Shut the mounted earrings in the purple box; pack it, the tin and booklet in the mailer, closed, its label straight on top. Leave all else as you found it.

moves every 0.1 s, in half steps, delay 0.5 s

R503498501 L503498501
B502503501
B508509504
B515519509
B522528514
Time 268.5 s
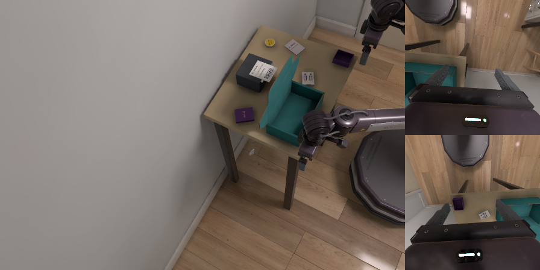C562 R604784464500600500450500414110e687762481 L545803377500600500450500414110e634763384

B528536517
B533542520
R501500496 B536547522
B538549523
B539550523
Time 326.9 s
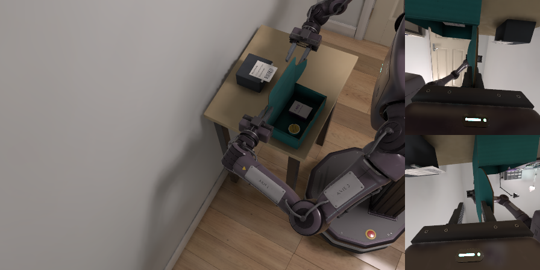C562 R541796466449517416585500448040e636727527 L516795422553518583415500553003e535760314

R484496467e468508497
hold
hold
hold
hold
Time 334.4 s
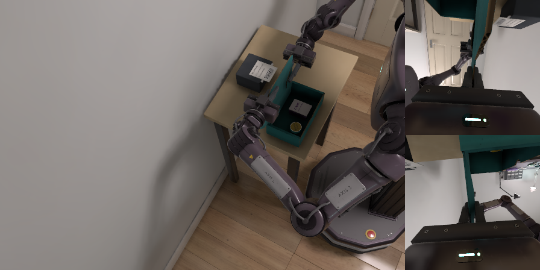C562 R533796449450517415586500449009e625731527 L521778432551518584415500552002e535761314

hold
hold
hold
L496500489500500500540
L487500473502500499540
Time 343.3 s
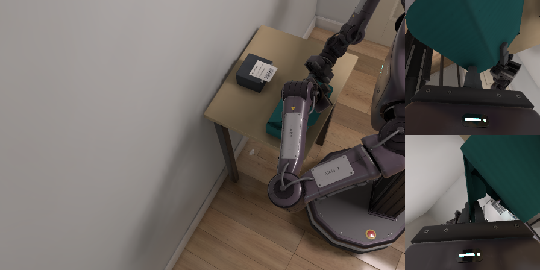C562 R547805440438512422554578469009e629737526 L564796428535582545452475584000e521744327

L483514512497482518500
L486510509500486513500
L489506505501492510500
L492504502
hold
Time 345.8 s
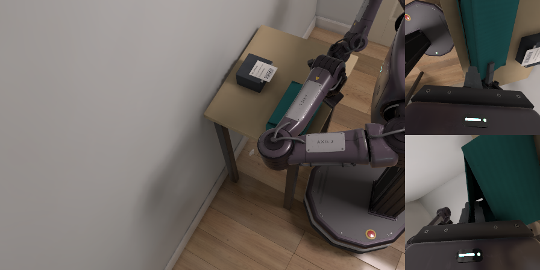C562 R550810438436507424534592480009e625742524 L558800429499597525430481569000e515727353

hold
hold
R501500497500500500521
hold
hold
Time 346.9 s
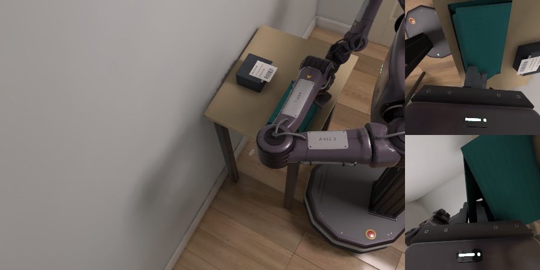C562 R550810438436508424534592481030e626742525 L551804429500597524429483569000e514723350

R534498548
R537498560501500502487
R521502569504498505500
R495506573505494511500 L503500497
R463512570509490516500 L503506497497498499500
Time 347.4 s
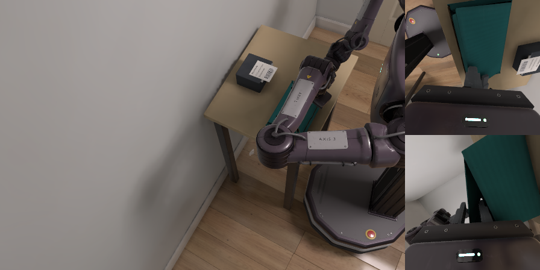C562 R552810442436508424534592481030e629740525 L551803429500597524429483569000e514722350

R439516567512490519500 L505516496493496498500
R428516566515490521500 L507526496489492497500e501494531
R430516566515488522500e468516497 L508532493487490498500e504486539
R430516566513488523500e445546484 L508534493487490498500e506498538
R435518562511490522500e460534487 L506538494484490496500e507512536
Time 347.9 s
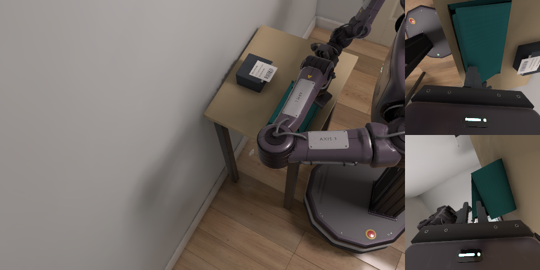C562 R555811460438506422529594484017e635736526 L552804429500597524429483569000e514723350

R448512548511492515500e451546477 L505536494486490496500e506516534
R466508533507494510500 L503532495489492497500e507506529
R481500512504496507500 L503524497493494498500e505494524
L503514497496498499500e503490516
R503498497 L503506497e503498510
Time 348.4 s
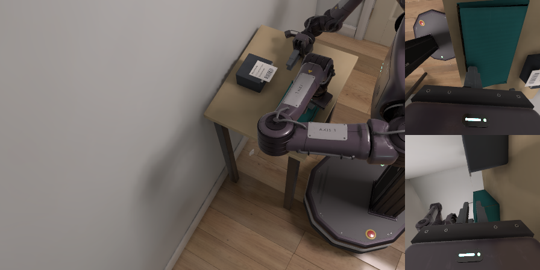C562 R534816480447505416508600501017e621747523 L554813428502599510423495564000e516723361

L501498497500500500500e501498504
L501482497e497486497
L496462499502500499500
L472448504504500499500
L450442507503500497500e495452470
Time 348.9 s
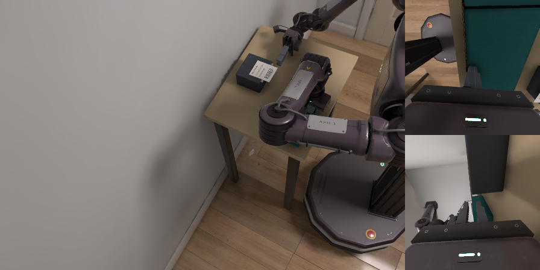C562 R529818485449505414503600504017e615752520 L554818428503600504420500560000e517722366

L434444510505500496500e499440471
L429452514507500496500e498460467
L440464510505500496500e499480475
L458474507503500497500
L480486502
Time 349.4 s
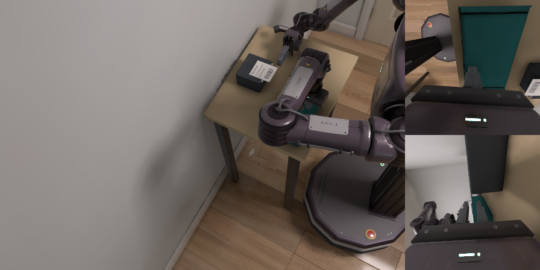C562 R529818486449505414503600504017e616752520 L550810428504600505420500560000e516718363

hold
hold
hold
R494494487
R487492477
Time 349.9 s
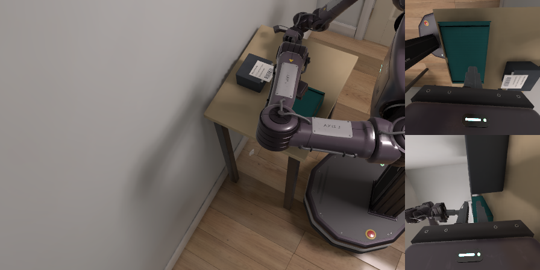C562 R529818485449505414503600504017e615752520 L534800432507599509420500560000e516708356

R485494471
R484498469
R485498471
R488498474
R495498485
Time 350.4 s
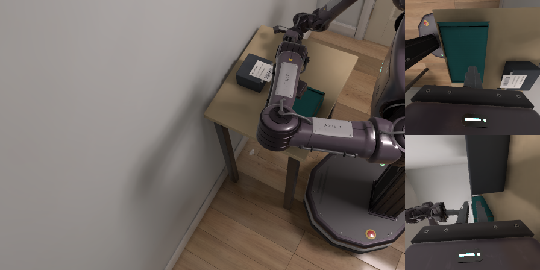C562 R528817484449505414503600504017e615751520 L534799432507599509420500560000e516708356

hold
R501498497
R501498497500502500483
L501498497
hold
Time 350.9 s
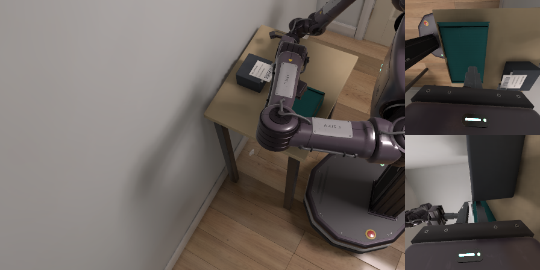C562 R524817477449505414503600504017e612751520 L534799432507599509420500560000e516708356

hold
hold
hold
R505480494 L501500496499500503500
R508460491 L501500496495498504500
R517450480502498499500 L503498495494498506500
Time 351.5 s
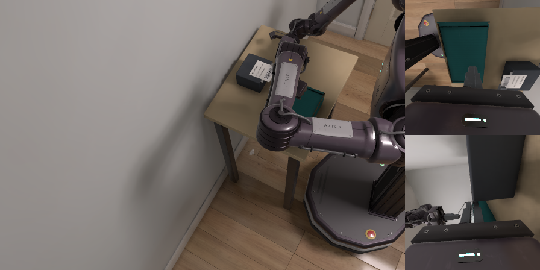C562 R524817477448505415503600504000e612751520 L534799432507599509420500560000e516708356

R522450468506498498500 L503498495494498506500
R531466444510500497500 L501498496495498504500
R539484423513500494500
R542494412513500494500e530474510 L501500496
R541498410515500493500e533490505
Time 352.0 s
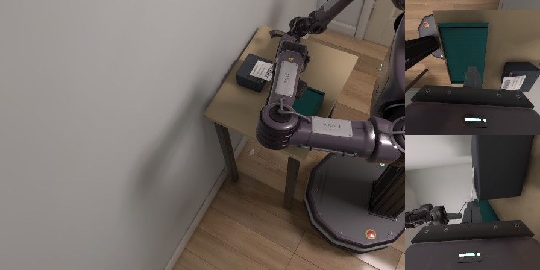C562 R524813477448505415503600504000e613747522 L534799432506600508420500560000e516707357

R544498411515500493500
R544496413515500495500
R543500416515500493500e513502500
R542502420513498494500
R543512436508498498500
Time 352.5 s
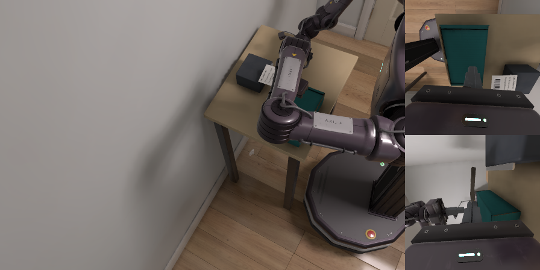C562 R533806460448515416507599513000e621734526 L534799431503600504419500559000e517706360

R541522456504500499500
R530528476
R517528488
R506516494
hold
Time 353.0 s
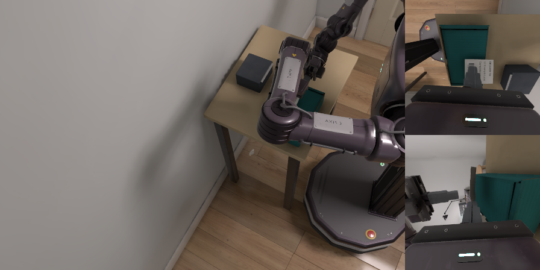C562 R545806437450529419513596526000e626733527 L534799431503600504419500559000e517706360

R501500497
hold
L501500497
L503514503
L504532507
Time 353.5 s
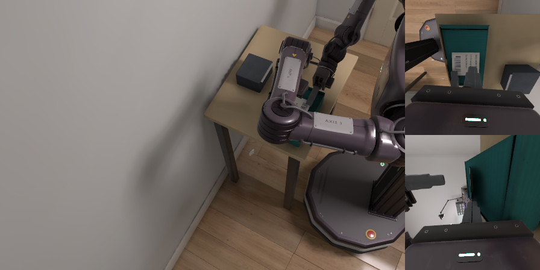C562 R551813431450531419513595528000e624737526 L534799431503600504419500559000e517706360

L504550511
L503560516
L504554511
L504540507
L502532499e501512510
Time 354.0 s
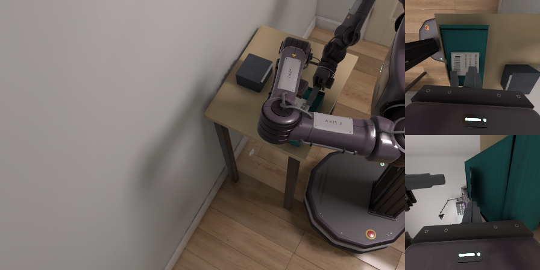C562 R551813431450531419513595528000e624737526 L534802432503600504419500559000e517709362

L501524497
L501512497
R503498495500500500517
hold
hold
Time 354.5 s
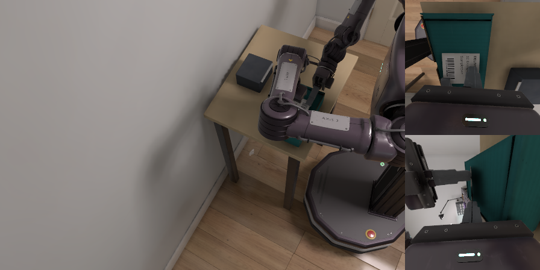C562 R551813431450531419513595528000e624736526 L534816435503600504419500559000e517716367

R501498497500498500500
hold
hold
hold
hold
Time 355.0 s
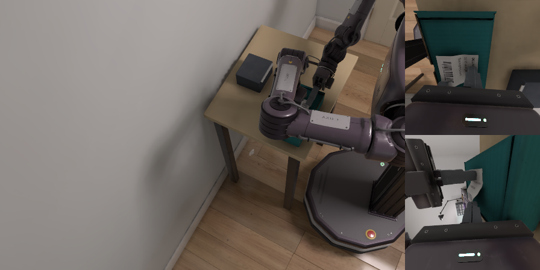C562 R551813431449531420513595528002e624736526 L534818435502600504419500559000e517716368

R518496505
R534490517e547488504
R544476534
R547460550 L503504497
R543450558 L505496496
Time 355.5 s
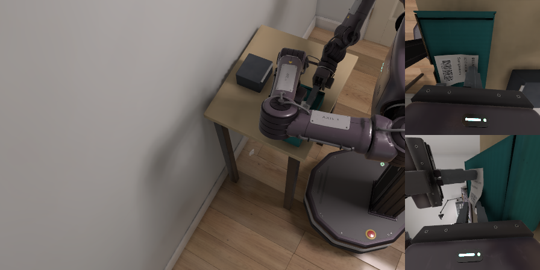C562 R551813431450531419513595528017e623736526 L534818435502600504419500559000e517716368

R539448557 L510488493
R533452546 L526488483
R525462532500500500540 L538498474
R513480515500500500540 L529510478
R503494501500500500540 L514514490
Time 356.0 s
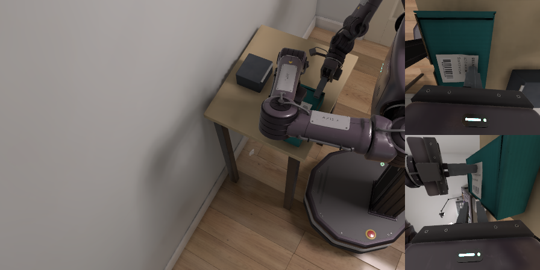C562 R561806440450531419513595528017e644727525 L534817435502600504419499559000e517716367

R499500498500498500540 L503510497
R500500500500500500534
hold
hold
hold
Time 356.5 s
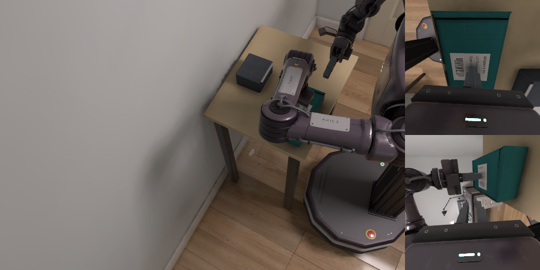C562 R568797450450531420513595528022e657720521 L541817432503600504419500559000e517717365

hold
L503496497
L508488493
L524488484
L538498476
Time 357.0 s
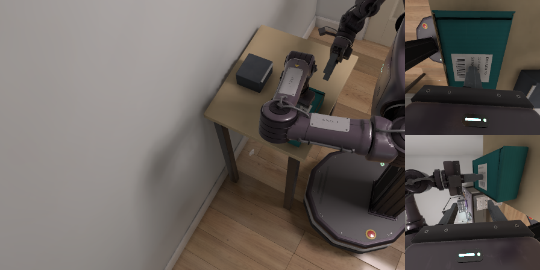C562 R567797450450531419513595528070e657720521 L541818431503600504419500559000e517717366

L531510480e500506500
L514514490e502504506
R499500498 L503510497
hold
hold
hold
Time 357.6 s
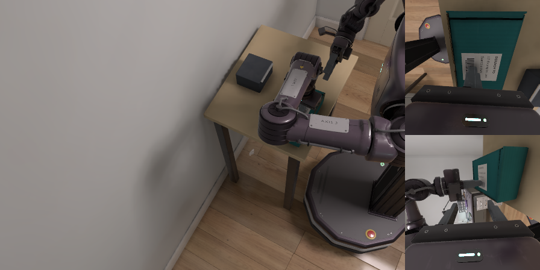C562 R567797450450531419513595528070e657720521 L547817428503600504419500559000e516717364

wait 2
L501502497500500500540
L499482498500500500540
L497458497502500499540
L487432493502500499540
L476416489500502500540
L462416485500500500540e505432467
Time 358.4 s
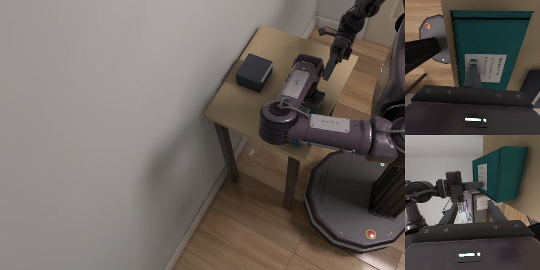C562 R567797450450531419513595528070e657720521 L547818427502600504419500559000e517717365

L450424482499500498540e510424464
L455438483499500498530
L467454487500500500500
L483476493
hold
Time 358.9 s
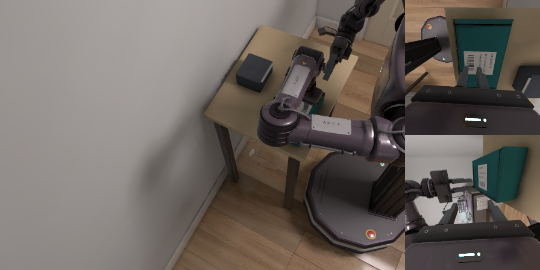C562 R567797450450531419513595528070e657720521 L543802426503600504420499559033e516706357

hold
R509490510
R517480522
R525470534
R529464541e551478469
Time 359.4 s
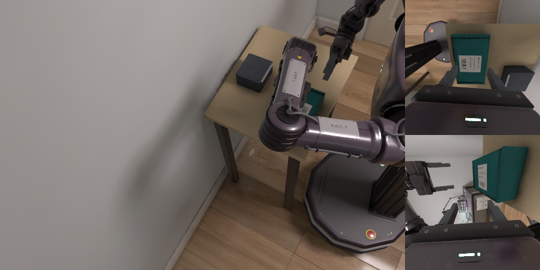C562 R567797450450531419514595528070e657720521 L534790423503600504419500559070e518698351

R526468538e544484472
R518478526e523492480
R508488512
R503496503
hold
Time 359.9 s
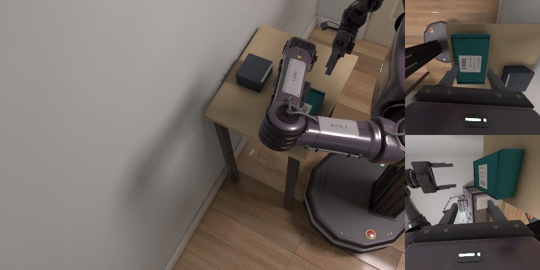C562 R571792457449531420514595528070e667715516 L534790423503600504419500559070e518698351

hold
hold
hold
hold
hold
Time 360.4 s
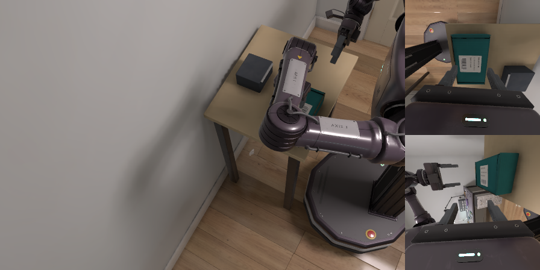C562 R574788462450531420514595528070e671713513 L534790423503600504419500559070e518698351

hold
hold
hold
hold
hold
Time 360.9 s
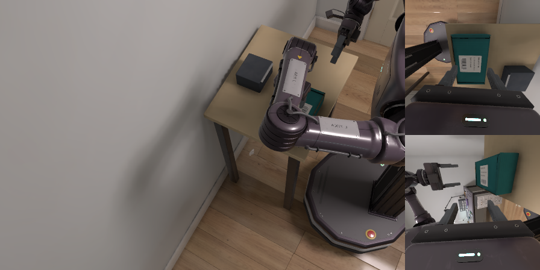C562 R575788462450531419513595528070e671713513 L534790423503600504419500559070e518698351

hold
hold
hold
hold
hold
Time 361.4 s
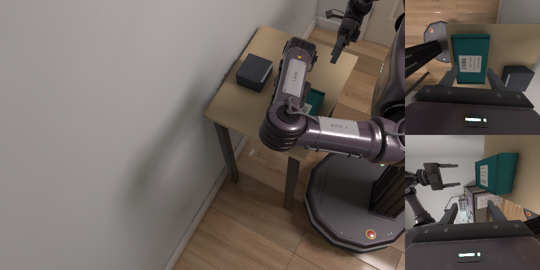C562 R574788462450531419514595528070e671713513 L534790423503600504419500559070e518698351

done
